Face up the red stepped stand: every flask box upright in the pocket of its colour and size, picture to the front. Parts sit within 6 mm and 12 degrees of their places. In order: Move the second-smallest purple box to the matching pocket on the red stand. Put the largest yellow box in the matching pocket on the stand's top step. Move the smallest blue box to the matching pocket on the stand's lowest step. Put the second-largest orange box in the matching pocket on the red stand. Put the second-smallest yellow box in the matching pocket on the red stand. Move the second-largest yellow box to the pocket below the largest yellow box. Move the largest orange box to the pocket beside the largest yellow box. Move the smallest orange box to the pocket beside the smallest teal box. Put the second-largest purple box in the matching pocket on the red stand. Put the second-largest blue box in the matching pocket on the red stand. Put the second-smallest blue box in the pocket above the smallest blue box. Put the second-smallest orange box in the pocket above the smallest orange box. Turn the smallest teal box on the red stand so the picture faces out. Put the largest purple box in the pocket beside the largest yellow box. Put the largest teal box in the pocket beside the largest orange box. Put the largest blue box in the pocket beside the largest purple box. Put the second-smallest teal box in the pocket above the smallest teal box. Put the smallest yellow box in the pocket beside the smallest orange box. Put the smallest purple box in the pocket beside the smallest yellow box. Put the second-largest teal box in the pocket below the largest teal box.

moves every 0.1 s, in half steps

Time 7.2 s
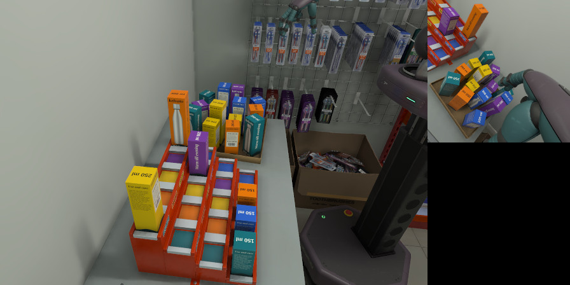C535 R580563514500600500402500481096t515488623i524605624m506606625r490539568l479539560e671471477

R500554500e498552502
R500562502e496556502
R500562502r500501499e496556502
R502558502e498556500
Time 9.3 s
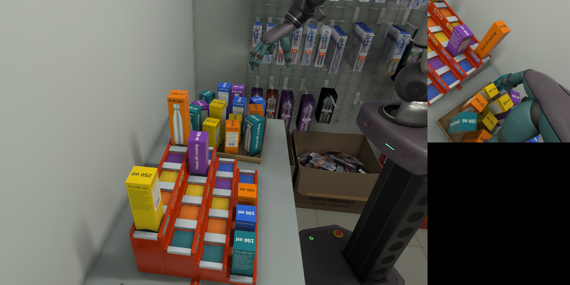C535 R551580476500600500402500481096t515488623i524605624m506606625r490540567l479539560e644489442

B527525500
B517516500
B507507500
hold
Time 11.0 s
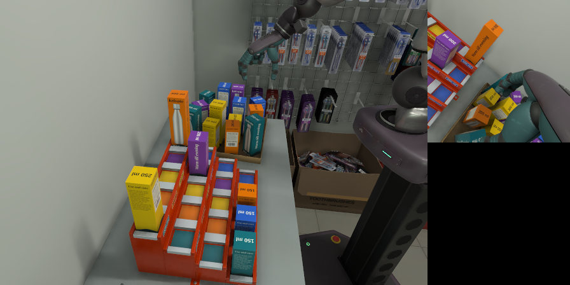C535 R540584464501600500401501510074t515502624i524590625m506592625r490540567l479539560e637489432

R454522460500550502500t500502500i500499500m500498500r500500499l500501500
R452524458500550502500t500508500i500497500m500495499r500500499l500500499e458504486
R450524458500548502500t500498500i500502500m500499500r500500501l500500501e446506476
R446526454500550502500
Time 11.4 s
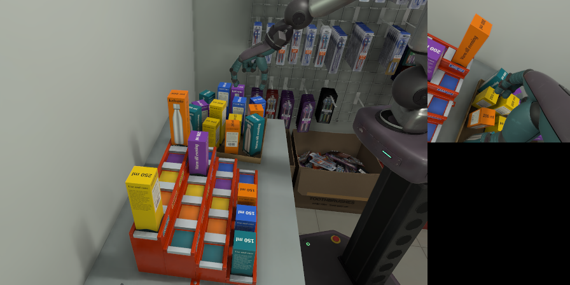C535 R533588457501600499407501537065t515507625i524587625m506588625r490540566l479539559e632490431

R436530447502558500500
R429534439502564502500m500501500
R421536433502570502500
R419538431502572502500
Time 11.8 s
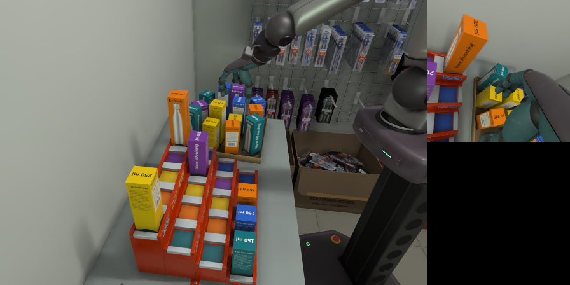C535 R521594447501600500426501567070t515504625i524589625m506590625r490540567l479539560e617493422

R419540431502574502500
R423540433500574502500
R427538435500574502500
R433536441500572500500
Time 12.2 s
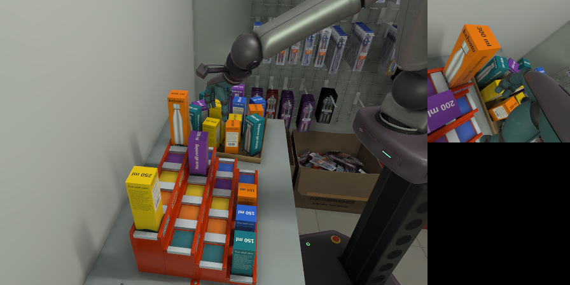C535 R508600436500600500460500592070t515504625i524589625m506590625r490540567l479539560e598504408

R438534447500572500500
R446532454500570500500
R458526462500560500500
R468522470500548500500
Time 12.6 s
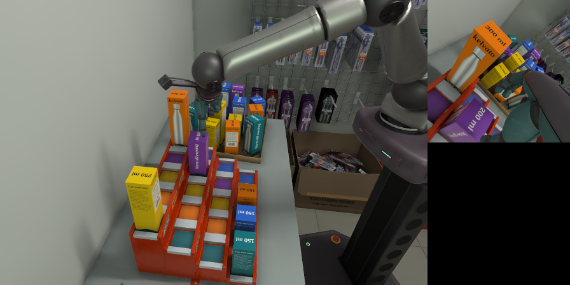C535 R498606427500600501499499600070t515504625i524589625m506590625r490540567l479539560e583520400

R482512484498530500500
R492506494
hold
hold
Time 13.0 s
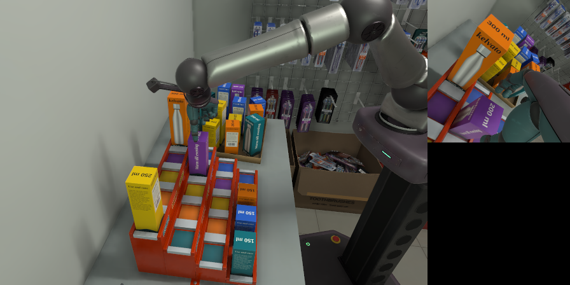C535 R495608425500600500513500599070t515504625i524589625m506590625r490540567l479539560e578526399

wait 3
R502498504
R504496506
hold
hold
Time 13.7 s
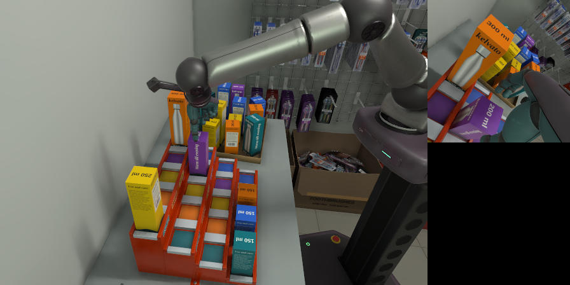C535 R495608425500600500512500599070t515504625i524589625m506590625r490540567l479539560e578525399

hold
hold
R500518500t500504500i500495500m500495500
R500536500
R500552500t500504500i500495500m500495500
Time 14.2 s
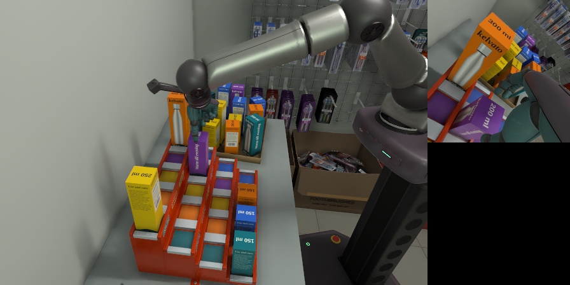C535 R495610425500600500512500599064t515507625i524586625m506586625r490540567l479539560e577526399

R500554500t500504500i500495500m500495500
R500540502500500502500t500504500i500495500m500495500
R502526502t500504500i500495500m500495500
Rt500504500i500495500m500495500
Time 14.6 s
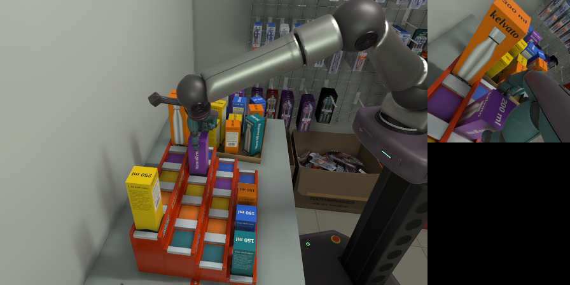C535 R495617425500600500512500599054t515511625i524580625m506580625r490540567l479539560e575530398

Rt500504500i500495500m500495500
Rt500499500i500499500m500495500
Rt500504500i500498500m500499500r500500499l500500499
R502494502t501513499i500495500m500497499r500500497l500500497
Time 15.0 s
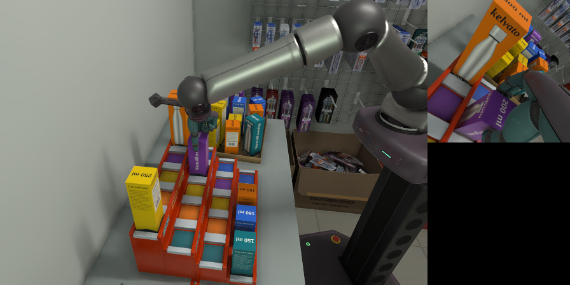C535 R495618425500600500513500599051t515511625i524577626m506577626r490540566l479539560e575530398

R502484502t501520497i499492499m500494498l501500497
R502466502t501519497i499491499m500492498r500500497l501501497
R502450502t501520497i499488498m500489497r500500497l501501497
R502450502r500500497
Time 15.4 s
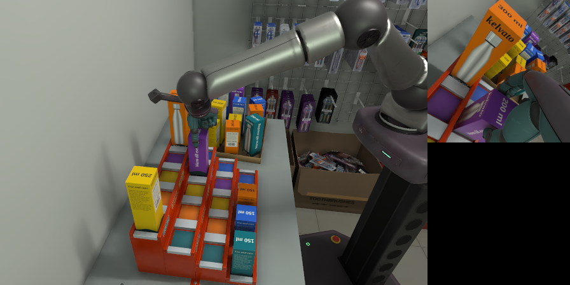C535 R495614425500600500513500599047t515515624i524577626m506577625r490540562l479540556e577528398

R502462502r500500497l500500498
R502478502r500500497l500500498
hold
Rr500501498l500501498
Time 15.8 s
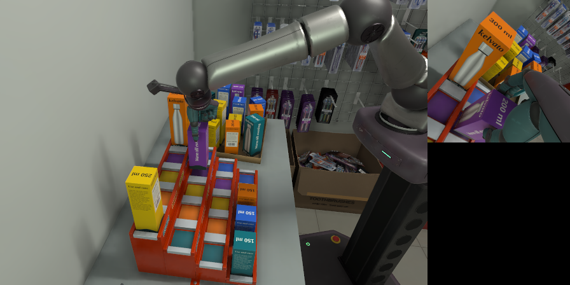C535 R495609425500600500512500599047t515514625i524576626m506577625r490540559l479540553e578526399

hold
hold
R506498502500488500500r500501499l500501499
R508496502500474498500
R514496500500456498500
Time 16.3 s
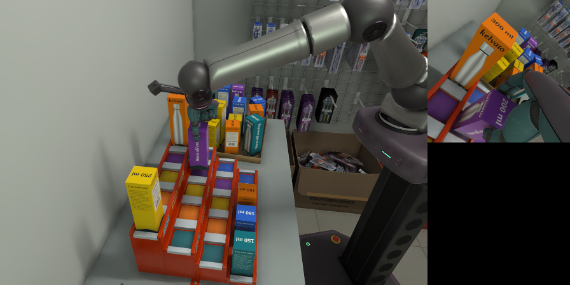C535 R495609425500600500507500600047t515514625i524576626m506577625r490541557l478542551e579525399

R518496500500442498500r499501499
R524496498500434498500e552440514
R528496496500430498500
R532496496502428498500
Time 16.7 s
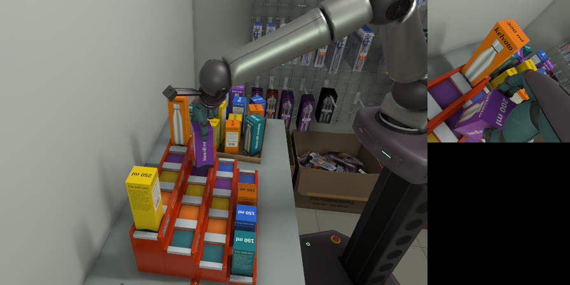C535 R498609424501600500472500596047t515514625i524576626m506577625r490542556l478542551e587515401

R534496496502428498500
R536498496502428498500
R538498496500428498500
R540498496500428500500
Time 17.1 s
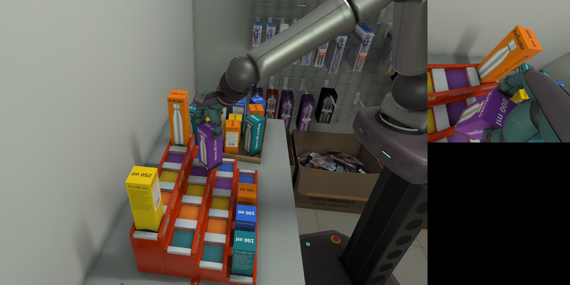C535 R504609424502600502435500576047t515514625i524576626m506577625r490542556l478542551e596506405

R540496496500428500500
R540498494502428500500
R538498496502428500500
R536502494502428498500
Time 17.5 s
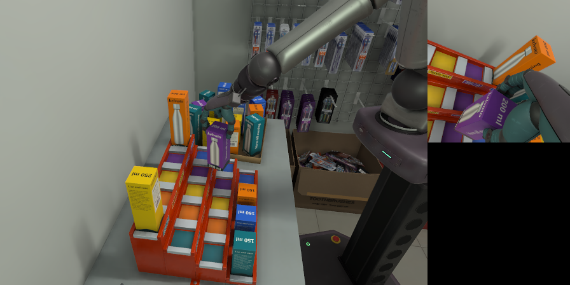C535 R510609423501600504410500543047t515514625i524576626m506577625r490542556l478542551e604500413

R534502496502428498500
R532506496502428500500
R528506498502430500500
R526508498502430500500
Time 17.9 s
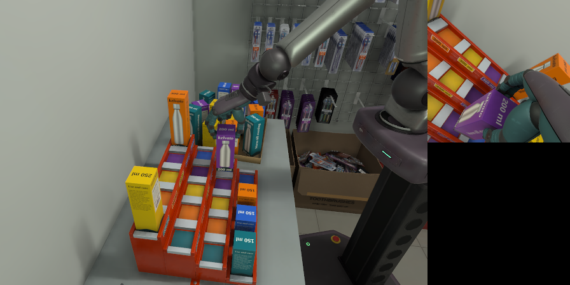C535 R515610422500600506400500503047t515514625i524576626m506577625r490542556l478542551e606497427

R520508498500432500500e499512638
R518512498500432500500
R514514498500430502500
R510516498500428502500
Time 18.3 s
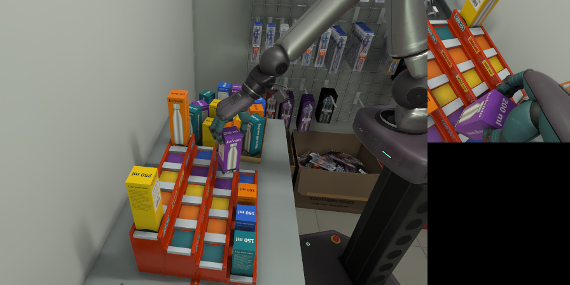C535 R519613421498600507407501464047t515514625i524576626m506577625r490542556l478542551e606500450

R506514500500428502500
R502516502500428502500
R500518502500428502500
R496520502500428502500
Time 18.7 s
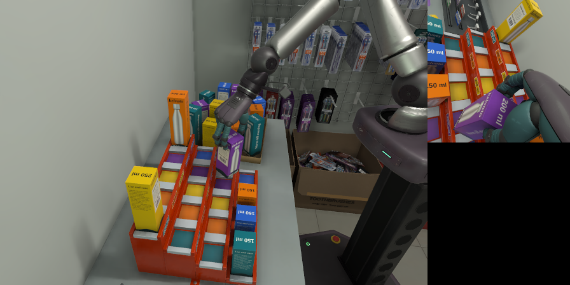C535 R519616421494600506429500429047t515514625i524576626m506577625r490542556l478542551e603515477

R494520502500428502500
R494522502500428502500
R494524502500430502500
R494524502500438502500
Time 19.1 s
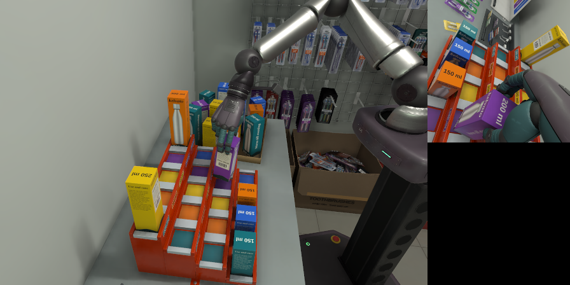C535 R517619422491600503464500407047t515514625i524576626m506577625r490542556l478542551e597535492

R496524500500450502500t502520497r500501499
R498518500500468502500
hold
R502502498500494500500
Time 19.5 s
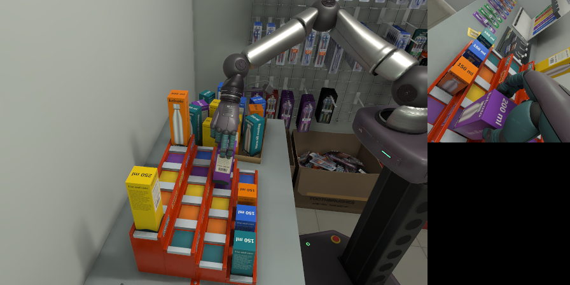C535 R516623422490599501486500401047t516514625i524576626m506576625r490543556l478542551e593545494

R502498498
hold
hold
R504502498
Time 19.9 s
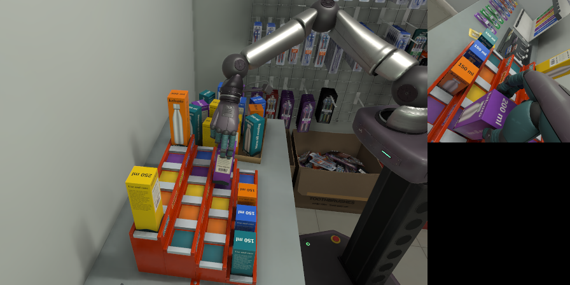C535 R516623422490600501487500401047t516514625i524576626m506576625r490543556l478542551e593545494

R504508498500498500500
R504512498
R504512498
R508510498
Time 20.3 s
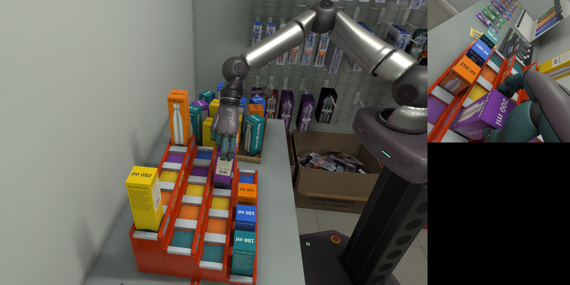C535 R517625421490600501488500401047t516514625i524576626m506576625r490543556l478542551e592546494

R514506498
R510506498500500496500
R500508500500500492500
R488512500498500488500
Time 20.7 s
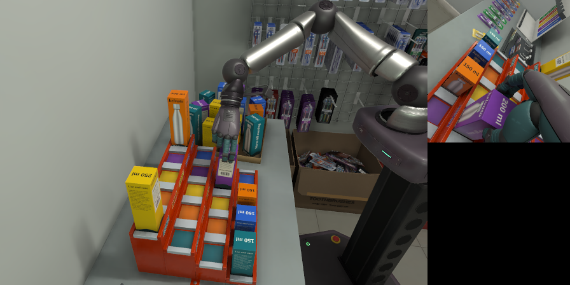C535 R518627421493600501488500401047t516514625i524576626m506576625r490543556l478542551e592547494

R482512502498500486500
R482512502498500486500
R486508502498500488500
hold
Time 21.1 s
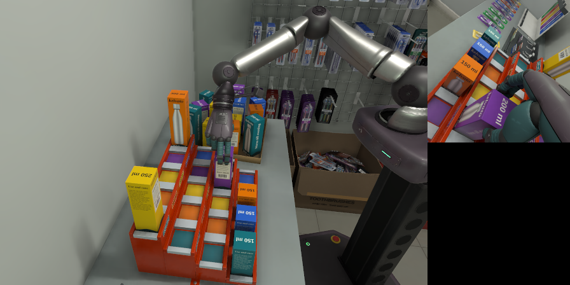C535 R515629422501600500488500401047t516514625i524576626m506576625r490543556l478542551e587550492

R498502500500500496500
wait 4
R502498500t501515498i499492499m500493499
Rt500505500i500497500m500498500
R502496500t500499500i500501500m500501500
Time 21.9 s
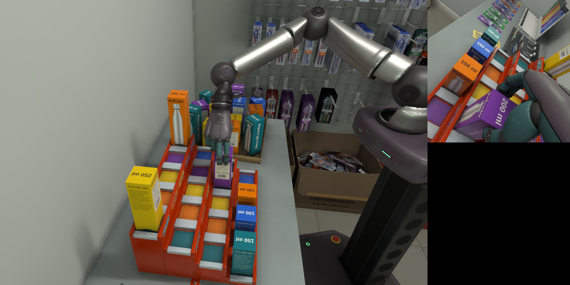C535 R514629422502600500488500401048t516514625i524577626m506577625r490543556l478542551e586551491

R502490502t500497500i500503500m500503500
R502476502t500496500i500505500m500505500
R500456506500502500500t500489499i500513499m500512499r500498504l501498503
R500438520500504502500t500492500i500511500m500510500r500499504l500499503
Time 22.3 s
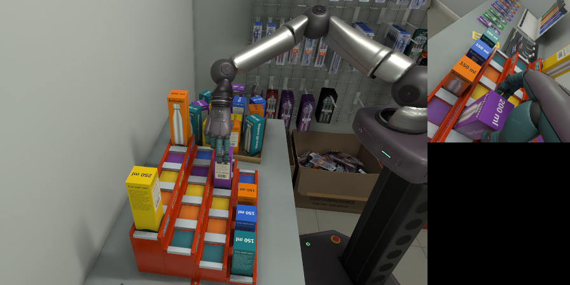C535 R514626422502600500488500401061t516508625i524584626m507584625r490542557l478541552e587549491

R498426540500506504500i500506500r500498507l500498506
R497428574500506504500t499500500r500499505l500499503
R497438606500508506500r500499505l500500503
R497456628502510506500r500500502l501500502e556496539
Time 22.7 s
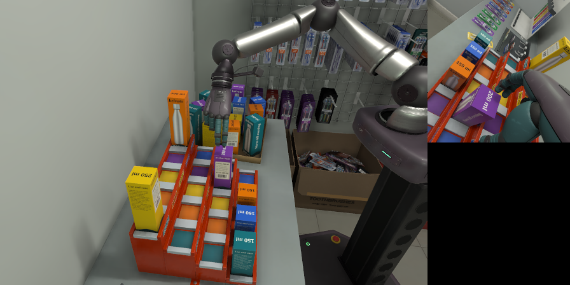C535 R513615432500600500484500401071t515504624i524590626m507590625r490540564l478540557e594544494

R499470640502510508500r500500502
R499486644502512508500
R499498644502512508500l500500501
R501508644502512508500
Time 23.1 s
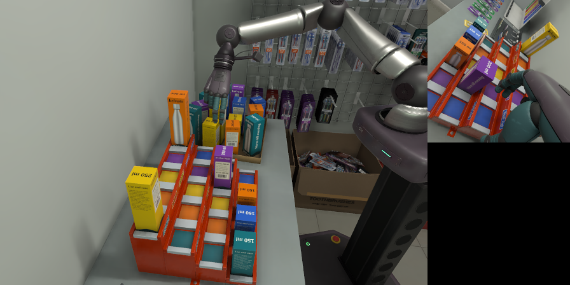C535 R512611456495600500478499403071t515504624i524590626m507590625r490540566l479539559e603545501

R501516644504512508500
R501522642504512508500e530534526
R499526640504512508500e522542524
R499530630502512506500
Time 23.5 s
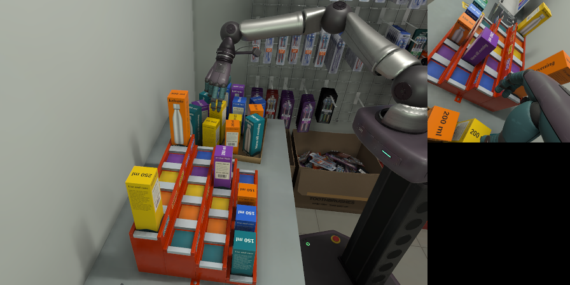C535 R511615480490600502471499404071t515504624i524590626m507590625r490540566l478539559e608550505

R499530618502510506500
R501530598504508506500
R501528574504506504500
R502518544
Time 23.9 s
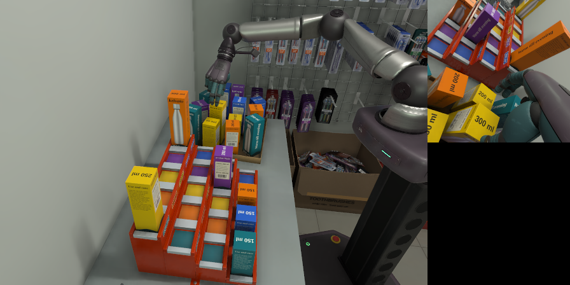C535 R511620499487599504466500406071t515504624i524590626m507590625r490540566l478539559e609556508

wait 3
R502498498
hold
R502498496
R502498494
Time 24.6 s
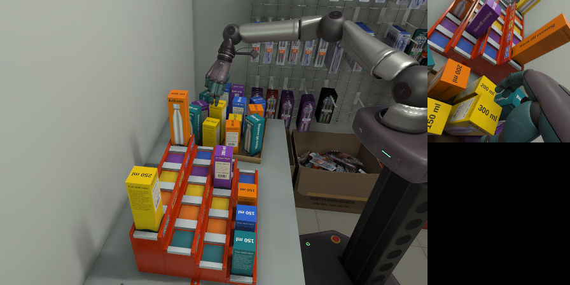C535 R511621501487599505465500406071t515504624i524590626m507590625r490540566l478539559e609557508

hold
hold
hold
R504516498t500503500i500498500m500496500
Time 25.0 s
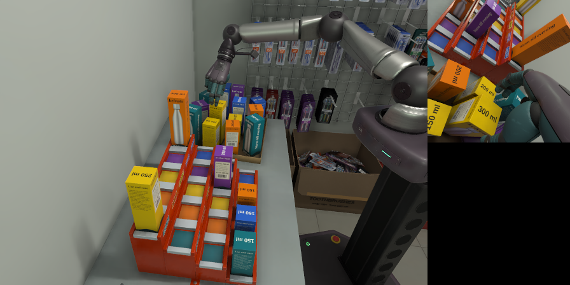C535 R511621501487599505465500406071t515504624i524590626m507590625r490540566l478539559e609557508

R504534498t500505500i500496500m500495500
R504552498m500495500
R502556498t500504500i500496500m500495500
R502544498t500504500i500496500m500495500
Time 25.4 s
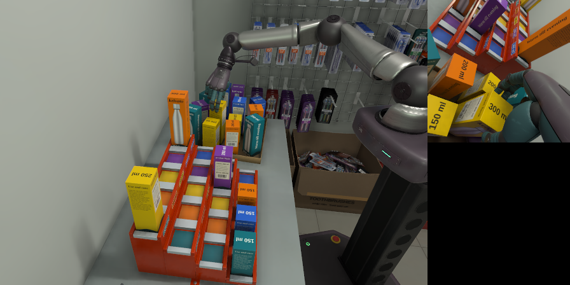C535 R511630501487599505465500406060t515509624i524585626m506583626r490540566l478539559e608561508

R502526498t500504500i500496500m500495500
R504512498t500504500i500496500m500495500
Rt500504500i500495500m500495500
Rt500499500i500495500m500495500
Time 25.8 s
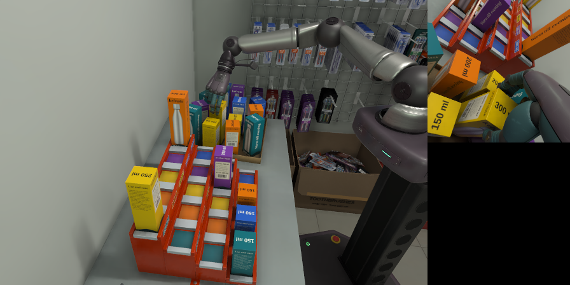C535 R511632501487599505465500406051t515512624i524579626m506578626r490540566l478539559e608562508

Ri500495500m500500499
Ri500494500
R502496500i500494500m500501500
R502486500t501508500i499497500m500496500
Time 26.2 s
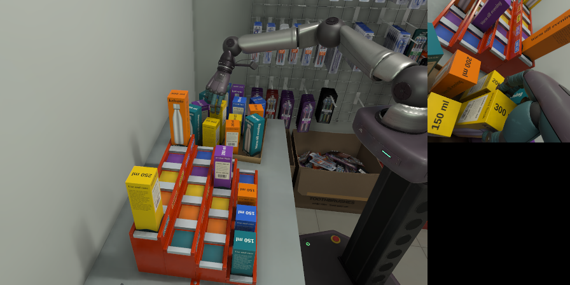C535 R511632501487599505465500406051t514510624i524575626m506578625r490540566l478539559e608562508

R502470498t501516499i499495499m500492499r500500497l501500498
R502438498t502522497i499492498m500490498
R502408498t501520497i499491498r500500497l501500497e508462494
R502380498t501520497i499488498m499490498r500500497
